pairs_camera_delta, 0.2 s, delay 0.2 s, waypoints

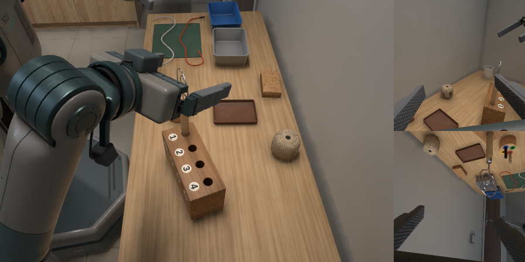R -13 -97 518, 48 -26 84, -83 -44 34, 128. L -71 -350 798, 66 68 -31, -71 42 -57, 128. Camera 738, -1 -63 -78

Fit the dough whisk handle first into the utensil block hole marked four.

R: position x=-3 y=-21 z=+40 rotation rx=-15.3 ry=-9.4 rz=-10.1 | L: position x=+0 y=+0 z=+0 rotation rx=+0.0 ry=+0.1 rz=+0.0
